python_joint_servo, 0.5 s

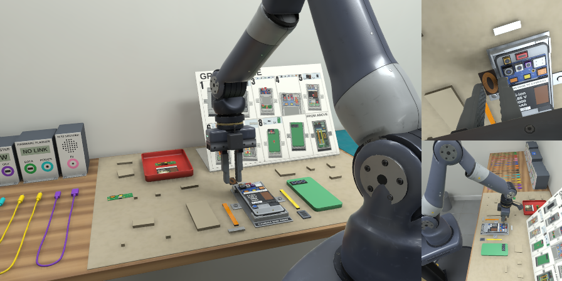R joints 10 39 94 4 56 15, 456 -56 54, -14 8 -99, -46 -89 -1, 19. Torso joints 469. Base. Camera -87 488 427, 71 -62 -34, -67 -74 -3
arm.servo_j([0.174, 0.679, 1.637, 0.068, 0.976, 0.261])
arm.gripper.move(0.019)
torso.move(0.469)
base.move(0.000, 0.000, 0.000)

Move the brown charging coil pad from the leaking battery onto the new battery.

arm.servo_j([0.294, 0.571, 1.883, 0.048, 0.846, 0.149])
arm.gripper.move(0.017)
